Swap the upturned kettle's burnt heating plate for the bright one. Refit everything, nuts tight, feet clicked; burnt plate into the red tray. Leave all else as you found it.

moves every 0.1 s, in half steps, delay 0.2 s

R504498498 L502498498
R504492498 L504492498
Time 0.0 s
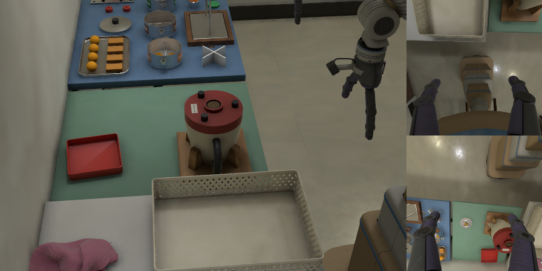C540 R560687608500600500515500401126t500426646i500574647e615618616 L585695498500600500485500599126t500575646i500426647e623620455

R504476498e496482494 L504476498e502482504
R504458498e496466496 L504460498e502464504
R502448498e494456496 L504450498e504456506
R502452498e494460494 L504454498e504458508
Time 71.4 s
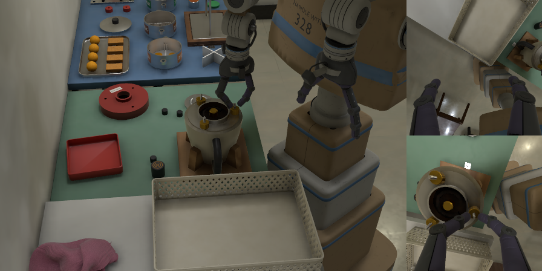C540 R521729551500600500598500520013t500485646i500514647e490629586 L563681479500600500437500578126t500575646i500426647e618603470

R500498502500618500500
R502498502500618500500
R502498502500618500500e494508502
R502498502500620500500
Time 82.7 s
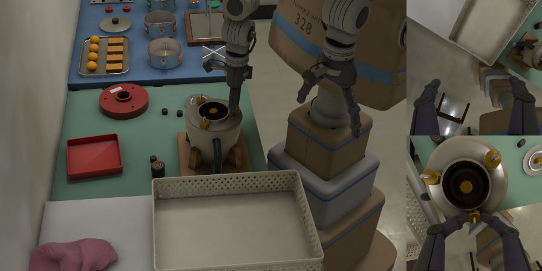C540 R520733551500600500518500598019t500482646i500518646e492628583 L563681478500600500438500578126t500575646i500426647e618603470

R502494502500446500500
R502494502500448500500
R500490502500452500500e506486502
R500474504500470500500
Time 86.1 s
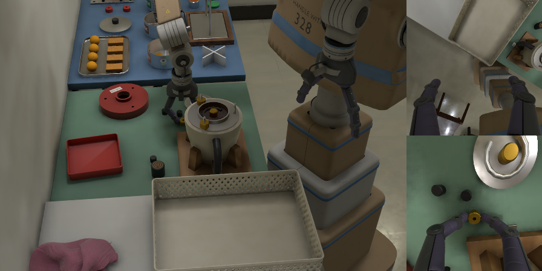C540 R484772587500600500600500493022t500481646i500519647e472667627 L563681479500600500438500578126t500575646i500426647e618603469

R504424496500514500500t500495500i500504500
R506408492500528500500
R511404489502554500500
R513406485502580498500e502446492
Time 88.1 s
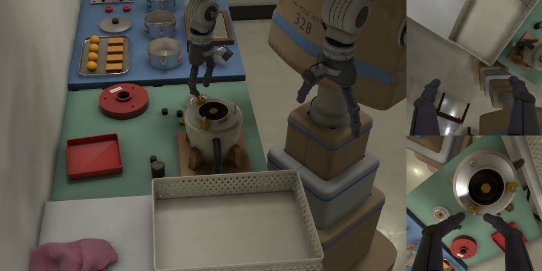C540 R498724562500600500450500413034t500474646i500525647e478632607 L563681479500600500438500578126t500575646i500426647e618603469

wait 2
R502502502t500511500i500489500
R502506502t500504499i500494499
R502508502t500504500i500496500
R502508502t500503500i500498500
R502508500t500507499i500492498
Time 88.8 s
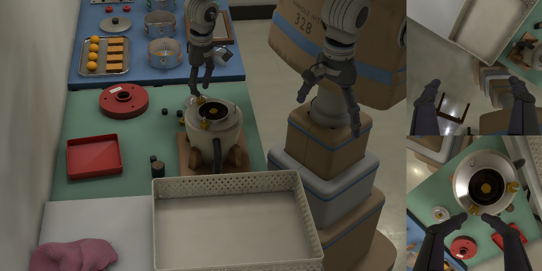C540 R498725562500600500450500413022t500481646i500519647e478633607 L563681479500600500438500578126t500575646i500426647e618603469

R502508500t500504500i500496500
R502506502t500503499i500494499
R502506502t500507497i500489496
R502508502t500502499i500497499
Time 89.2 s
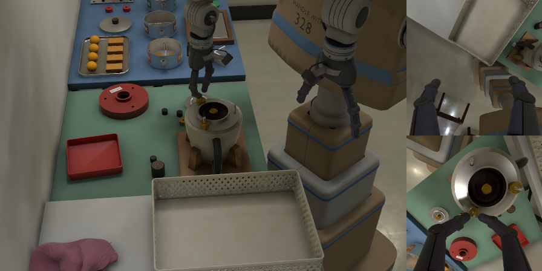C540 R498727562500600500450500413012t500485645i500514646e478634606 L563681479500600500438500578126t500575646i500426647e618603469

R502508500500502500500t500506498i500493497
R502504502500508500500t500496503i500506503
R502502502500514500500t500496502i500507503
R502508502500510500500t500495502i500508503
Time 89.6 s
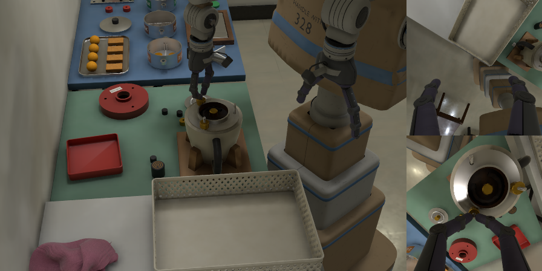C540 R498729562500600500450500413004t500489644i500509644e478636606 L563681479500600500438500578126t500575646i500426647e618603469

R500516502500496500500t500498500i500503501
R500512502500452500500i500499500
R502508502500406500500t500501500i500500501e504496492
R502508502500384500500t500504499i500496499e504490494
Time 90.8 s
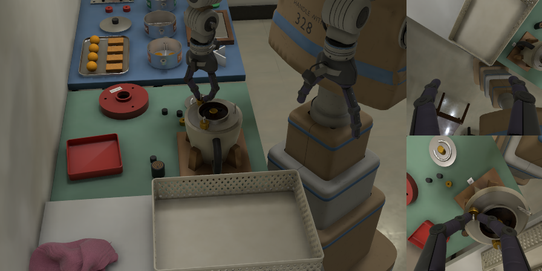C540 R498731562500600500589500454009t500487645i500513645e479633604 L564681479500600500438500578126t500575646i500426647e618603469

R500506500498382500500
R500506500500380500500e504494494
R500506500500380500500
R500506498498380500500
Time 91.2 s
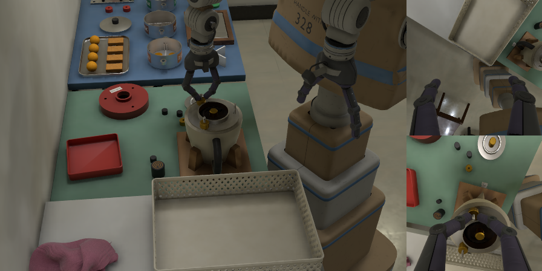C540 R498731562500600500591500540009t500487645i500513645e480631604 L563681479500600500438500578126t500575646i500426647e618603469

R500506498498382500500e506492492
R502506498498380500500
R502506498498380500500e496510496
R502506498498378500500
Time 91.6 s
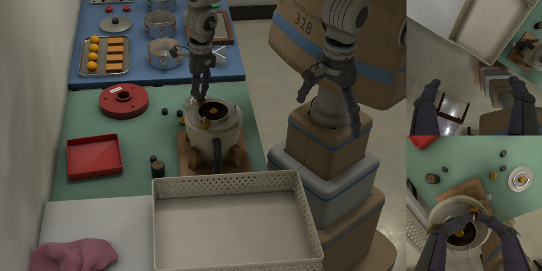C540 R498731562500600500526500597009t500488645i500513645e482628603 L563681479500600500438500578126t500575646i500426647e618603470

R504506498498380500500
R504506498498378500500
R504506500498380500500e496512500
R504506500498380500500
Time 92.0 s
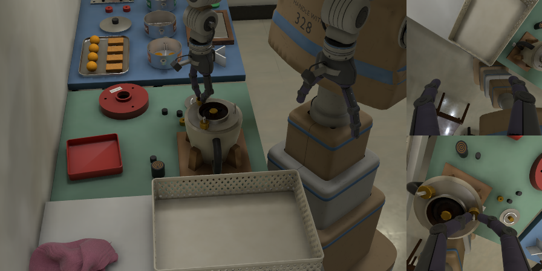C540 R497731562500600501450500587009t500488645i500513645e482628603 L563681479500600500438500578126t500575646i500426647e618603469

R504506500500382498500
R504506500500380498500
R504504500500390500500
R504496502500428500500
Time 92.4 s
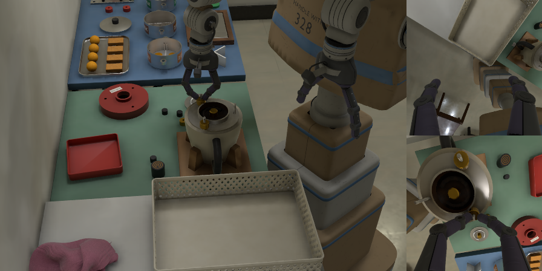C540 R497730562499600500400499504009t500488645i500513645e482628603 L563681479500600500437500578126t500575646i500426647e618603469

R504488502500482498500
R504486502500544498500
R504488502500592500500t500508497i500486494
R504494502500614500500t500503499i500496499e496506502
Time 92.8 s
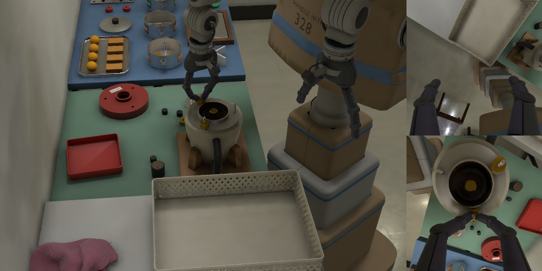C540 R497730562500600500411500455008t500488645i500513646e482626603 L563681478500600500437500578126t500575646i500426647e618603469

R502496502500618500500t500497502i500504502
R502496502500618500500
R502496500500618500500t500497501
R502498500500618502500t500498500e496508498
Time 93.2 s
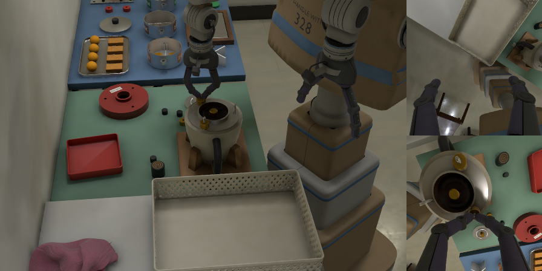C540 R498729562500600500405500532003t500490645i500510645e481628604 L563681479500600500438500578126t500575646i500426647e618603469

R502498502500618500500t500497500i500502500
R502498502500612500500
R502498502500574500500
R502498502500526500500
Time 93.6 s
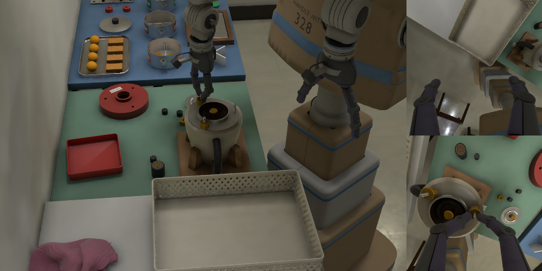C540 R498729562500600500454500589008t500487646i500512646e480630605 L563681479500600500438500578126t500575646i500426647e618603469

hold
hold
R502498502500522500500
R500498502500550500500
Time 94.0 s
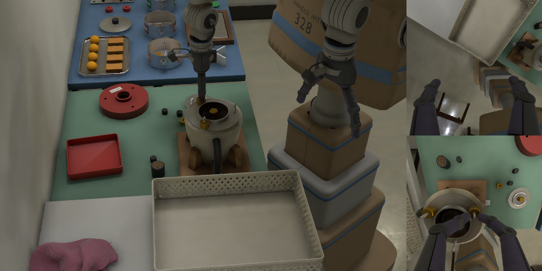C540 R498729562500600500496500600012t500485646i500514646e479631605 L563681479500600500438500578126t500575646i500426647e618603469

R500498502500580500500
R502498500500604500500
R502498500500616500500e498508498
R502498502500620500500
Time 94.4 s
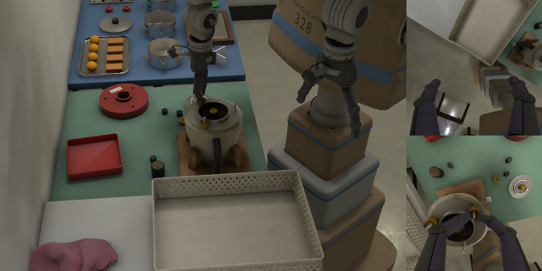C540 R498729562500600500522500598012t500485646i500514646e479632605 L563681479500600500438500578126t500575646i500426647e618603469

R502496502500618500500
R502498502502620500500
R502498500502620500500e496508498
R502498500500620500500
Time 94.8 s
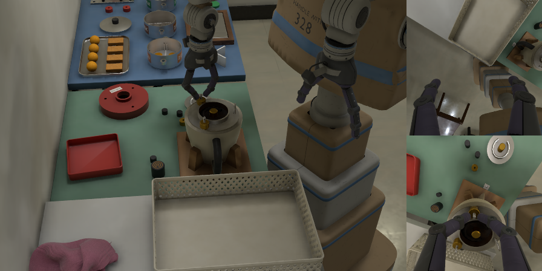C540 R498729562500600500593500537012t500485646i500514646e478634606 L563681479500600500438500578126t500575646i500426647e618603469

R502498502500616500500
R502498502500616500500e498508500
R502498502500616500500
R502498500500618500500e504490496
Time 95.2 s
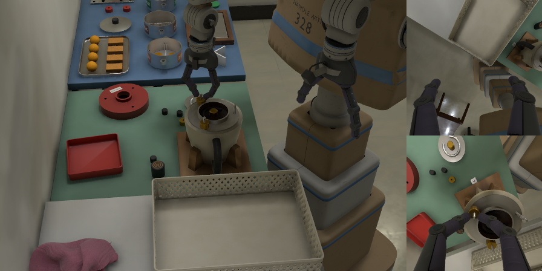C540 R498729562500600500586500449012t500485646i500514646e477637606 L563681479500600500438500578126t500575646i500426647e618603469

R502498500500620500500
R502496502500616500500
R502496502500616500500e498506500
R502498502500608500500
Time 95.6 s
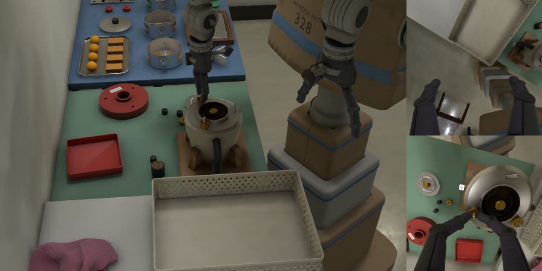C540 R498729562500600500515500401012t500485646i500514646e477636606 L563681479500600500438500578126t500575646i500426647e618603469

R502498502500570500500
R502498502500526500500
hold
hold
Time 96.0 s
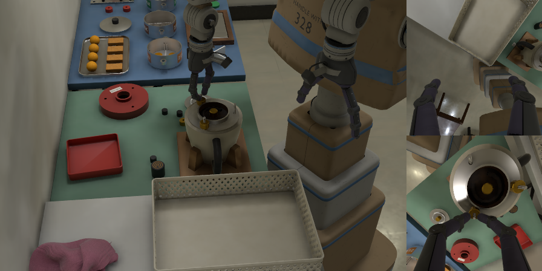C540 R498729562500600500445500416012t500485646i500514646e477638606 L563681479500600500438500578126t500575646i500426647e618602469

R502508502
R502518500500492502500
R500512500500450500500i500501501
R504510504502406500500t500501500i500502502e502496494
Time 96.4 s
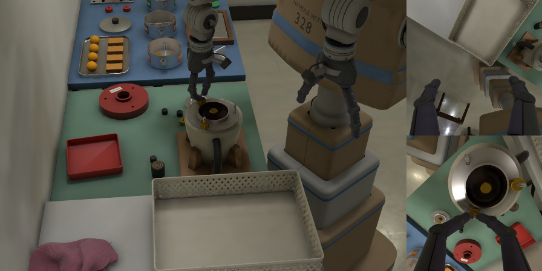C540 R498730562500600500444500417012t500485646i500513646e477638606 L563681479500600500438500578126t500575646i500426647e618602469

R504508504500386500500t500506498i500495499e504494494
R502508504502378500500t500511496i500488496e502498494
R502508504502380500500t500513494i500485494e502498494
R500508502500380500500t500510496e502496496
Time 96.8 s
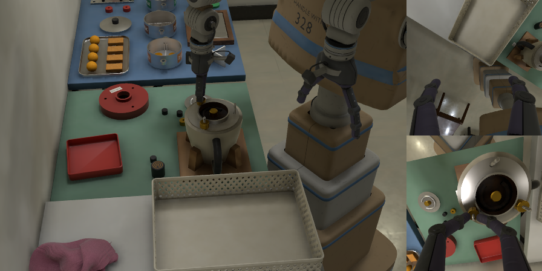C540 R498730562499600499498499400010t500485646i500512644e477637605 L563681479500600500438500578126t500575646i500426647e618603469

R502506502500382498500i500489496e502496496
R502506502500378500500
R502506502500378500500
R502506502500380500500e504494494
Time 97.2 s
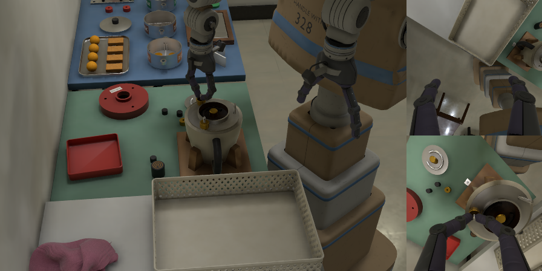C540 R498730562500600500568500427003t500489644i500508643e478635605 L563681479500600500438500578126t500575646i500426647e618603469

R502506502500382500500
R502506502500378500500
R502506502500380498500e504494494
R502506502500382498500
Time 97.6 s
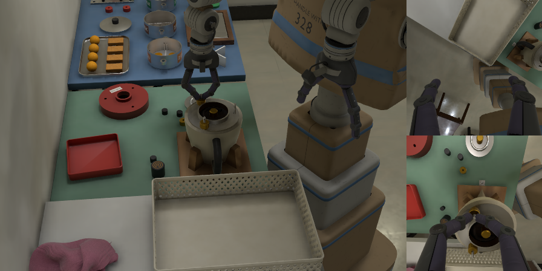C540 R498730562499600500598501519003t500489644i500508643e479633604 L563681479500600500438500578126t500575646i500426647e618603469

R502506502500378500500t500508497i500490496
R502506502500380500500i500491497
R502506502500382500500t500507498e506494492
R502506502500378500500
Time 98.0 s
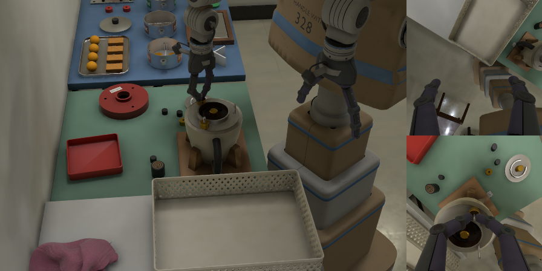C540 R498730562500600500556500583003t500489644i500508643e480630604 L563681479500600500438500578126t500575646i500426647e618603469

R502506502502378500500
R500506502502380500500t500505498i500493498e507494488
R500506502500380500500t500504499i500495499e498506496
R500506502500380500500t500503499i500496499
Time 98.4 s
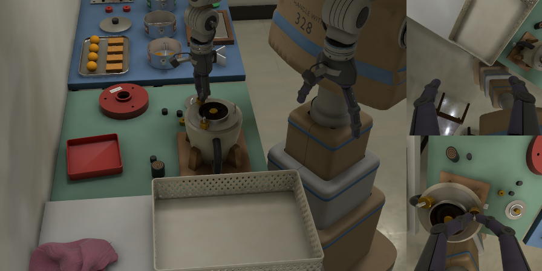C540 R498730562499600500471500596003t500489644i500509643e481628603 L563681479500600500437500578126t500575646i500426647e618603469

R500506502500378500500t500502500i500498500
R500506502502380500500t500501500
R502508502502380500500i500499501
R502506502500390500500t500501500
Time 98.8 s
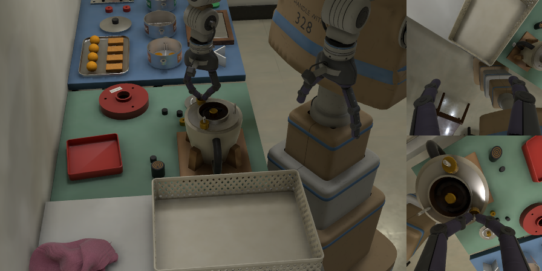C540 R498730562500600499404500527003t500489645i500509644e482627603 L563681479500600500438500578126t500575646i500426647e618602469

R502496502500430500500i500500501
R502488502500482500500
R502488502500542500500
R502492502500592502500t500496501i500505502e500502500
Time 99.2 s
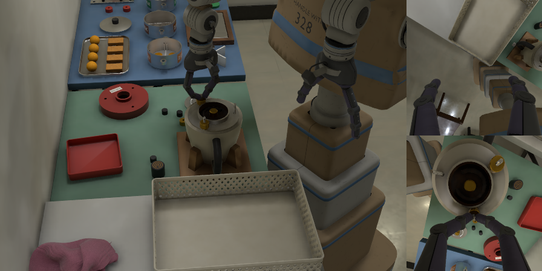C540 R498730562500600500410500455004t500488645i500509644e482626603 L563681479500600500438500578126t500575646i500426647e618603469

R502496502500614502500e498506500
R502498500500616500500i500505502
R502498500500620500500i500502501
R502498502500618500500e494508502
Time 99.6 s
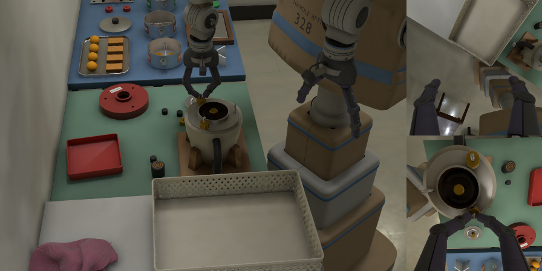C540 R498729562500600500400500509010t500486646i500513646e482626603 L563681479500600500437500578126t500575646i500426647e618603469

R502498502500616500500
R502498502500618502500
R502498502500616502500
R502498502500618500500i500499499e496510502
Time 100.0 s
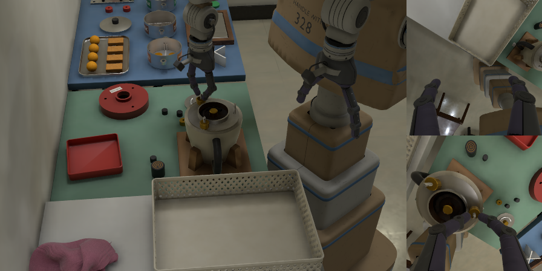C540 R498729562500600500445500584013t500485646i500515647e481628604 L563681479500600500438500578126t500575646i500426647e618602469

R502498500500620500500
R502498500500618500500
R502498502500618500500
R502498502500620500500e496508500
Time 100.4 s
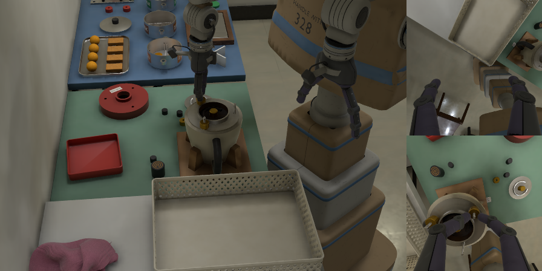C540 R498729562500600500530500595012t500485646i500514646e480631605 L563681479500600500437500578126t500575646i500426647e618603469

R502496500500618502500
R502498502500616500500
R502498502500618500500e498508500
R500498500500618500500e502498498
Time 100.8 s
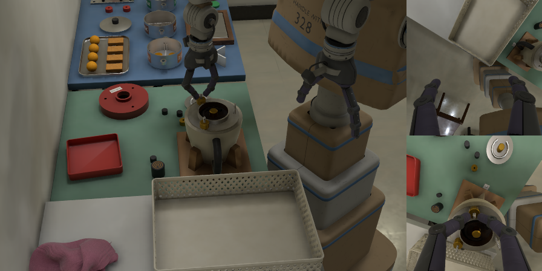C540 R498728562500600500593500536012t500485646i500514646e479633605 L563681479500600500438500578126t500575646i500426647e618602469

R502498500500618500500
R502498502500618500500
R502498502500618500500e496508502
R500498502500620500500
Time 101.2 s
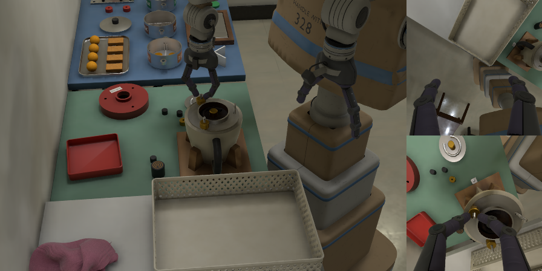C540 R498729562500600500587500450012t500485646i500514646e478634605 L563681479500600500437500578126t500575646i500426647e618603469

R502498502500618500500
R502498502500618500500
R502496500500620502500e498506498
R502498500500610500500
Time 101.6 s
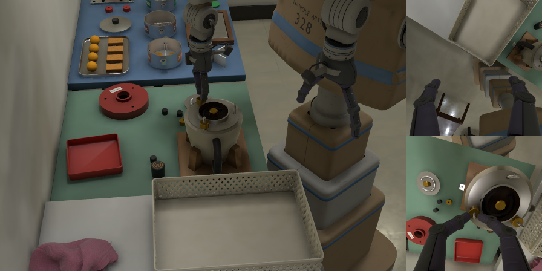C540 R498729562500600500516500401012t500485646i500514646e477636606 L563681479500600500438500578126t500575646i500426647e618603469

R502498502500568500500
R502498502500526500500
hold
hold
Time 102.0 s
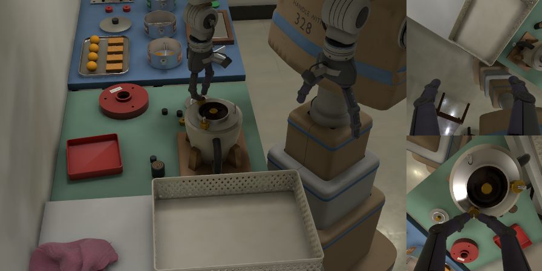C540 R498729562500600500446500416012t500485646i500514646e477638606 L563681479500600500438500578126t500575646i500426647e618603469

hold
hold
R502508502
R502516502500492500500
R502512502500452500500
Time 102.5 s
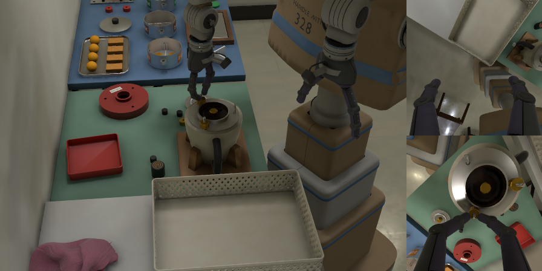C540 R498729562500600500444500417012t500485646i500514646e477638606 L563681479500600500438500578126t500575646i500426647e618603469

R504508504500406500500t500501500i500501501e504496492
R504508504500386500500i500501502e504492494
R502506504500380500500e504496494
R502506504502382500500
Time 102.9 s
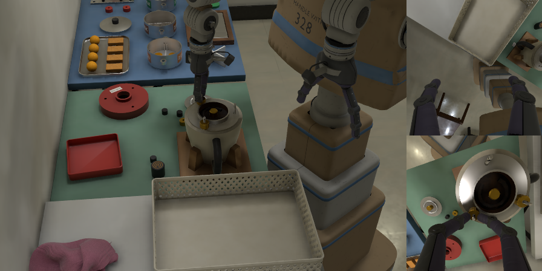C540 R498730562500600500488500401012t500485646i500514645e477638606 L563681479500600500438500578126t500575646i500426647e618603469

R502508504502380500500
R502508504502382500500i500502502e502494494
R502508504500382500500t500501501e504492494
R500508504500380500500i500502503e504494494
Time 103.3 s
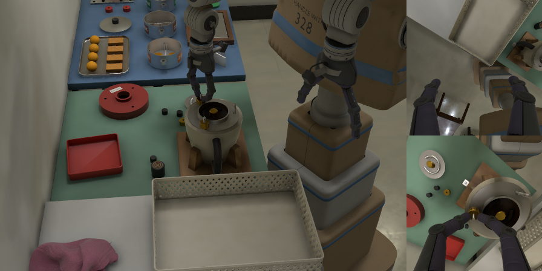C540 R498730562500600500569500428011t500485646i500513646e477636605 L563681479500600500437500578126t500575646i500426647e618603469

R500508504502380500500i500503503
R500508502502380502500
R500508502500380502500
R500508504500380500500e502496496
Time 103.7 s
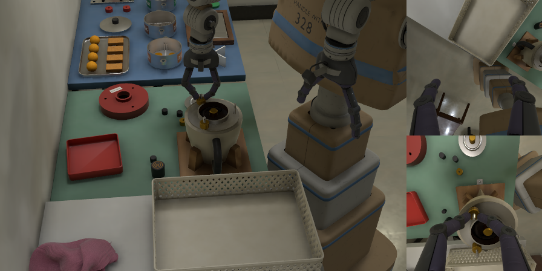C540 R498730562500600500600500508011t500486647i500513646e479633605 L563681479500600500438500578126t500575646i500426647e618603469

R500510504500380500500e504494492
R500510502500382500500t500500499e507494488
R500508502500380500500
R500508502498380502500i500503502
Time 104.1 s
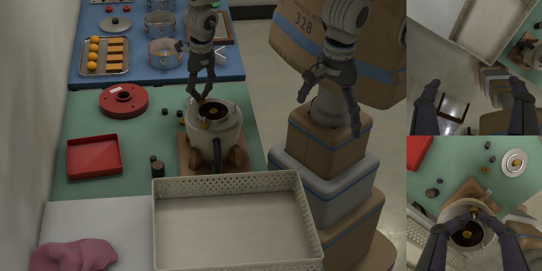C540 R498730562500600500556500583011t500486647i500514646e480631604 L563681479500600500438500578126t500575646i500426647e618603469

R500508502498380502500
R500508502500380500500
R500508502500382500500i500503503e507494490
R502508502498380500500e506492492
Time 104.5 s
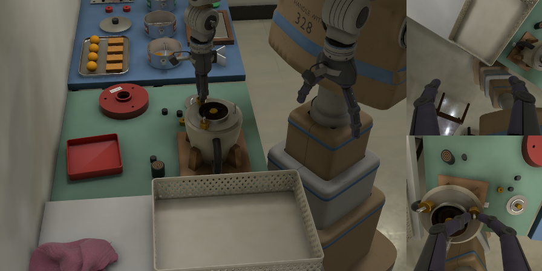C540 R498730562500600501470499596011t500486646i500514646e481629603 L563681479500600500438500578126t500575646i500426647e618603469

R502508500498380500500e498506498
R502508500500382498500e492516502
R502508500500380498500t500500501i500504503e496510500
R502508500500380498500e500502496
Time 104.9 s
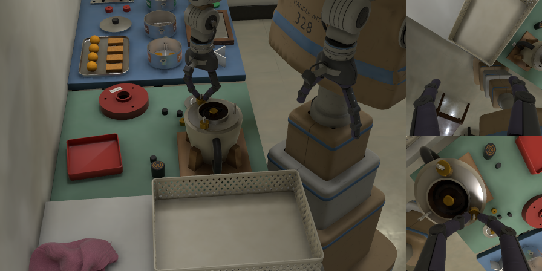C540 R498730562499600500407499538011t500486646i500514646e482627603 L563681479500600500438500578126t500575646i500426647e618603469

R504506502500386498500e502498494
R504498502500428498500
R504490502500480498500t500499500
R502490500498544500500i500504502
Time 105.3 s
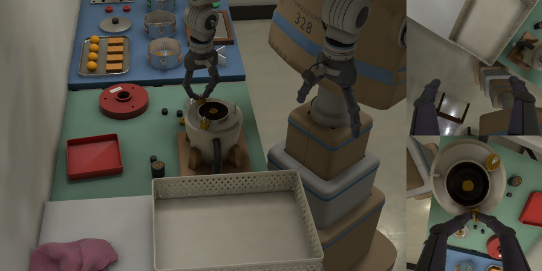C540 R498729562499600500409500458011t500486646i500514647e482626603 L563681479500600500438500578126t500575646i500426647e618603469

R502494502498594500500i500500499
R502496502500616500500i500498498
R502498502500616500500t500501500i500497498e496508500
R502498502500620500500
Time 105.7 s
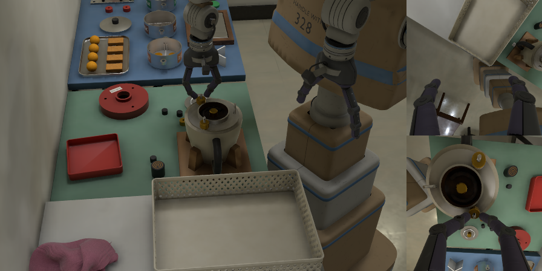C540 R498728562500600500400500498015t500485646i500517649e482626604 L563681479500600500438500578126t500575646i500426647e618603469

R502498502500616500500i500499499
R502498502500618500500
R502498500500620500500e496508500
R502498500500618500500
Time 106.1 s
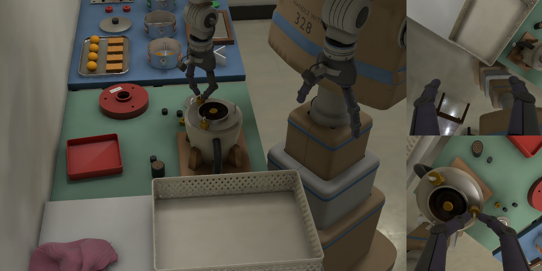C540 R498728562500600500436500577012t500486646i500514647e481628605 L563681479500600500438500578126t500575646i500426647e618603469

R502498502500618500500
R502498502500618500500
R502498502500618500500e498506500
R502498502500616500500
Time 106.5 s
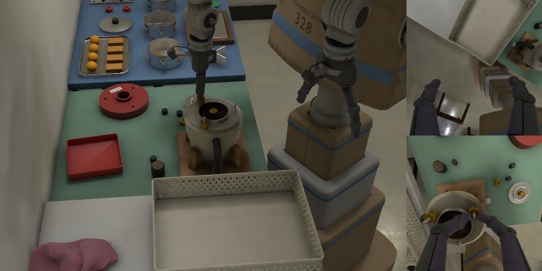C540 R498728562500600500520500598012t500486646i500514647e479631605 L563681479500600500438500578126t500575646i500426647e618603469

R502496500500616500500
R502498500500616500500
R502498502500618500500e498508498
R502498502500618500500e502498496
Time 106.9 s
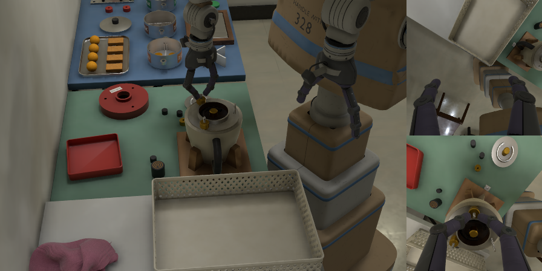C540 R498728562500600500583500556012t500486646i500514647e479633606 L563681479500600500438500578126t500575646i500426647e618603469

R502498502500616500500
R502498502500618500500
R502498500500618500500e498508498
R500498500500620500500
